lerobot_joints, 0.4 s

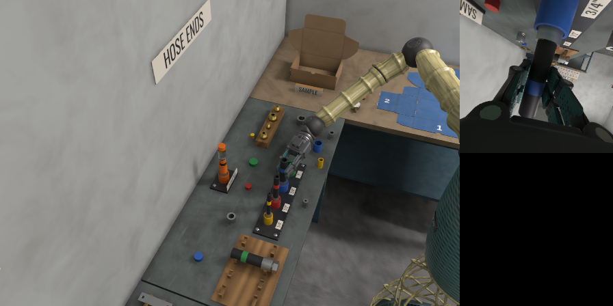R joints 96 73 53 109 13 -32 -125, 680 -285 123, 36 89 -26, -93 38 0, 30. Torso joints 712. Base. Camera 555 838 1388, 20 -66 -72, -97 -25 -4
{"j1.pos": 95.6, "j2.pos": 73.3, "j3.pos": 52.6, "j4.pos": 108.6, "j5.pos": 12.9, "j6.pos": -31.9, "j7.pos": -124.6, "grip.pos": 27, "t1.pos": 712.1, "forward.pos": 0.0, "left.pos": 0.0, "turn_left.pos": 0.0}

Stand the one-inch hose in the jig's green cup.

{"j1.pos": 96.6, "j2.pos": 73.9, "j3.pos": 52.1, "j4.pos": 108.9, "j5.pos": 12.0, "j6.pos": -32.2, "j7.pos": -123.5, "grip.pos": 49, "t1.pos": 712.1, "forward.pos": 0.0, "left.pos": 0.0, "turn_left.pos": 0.0}
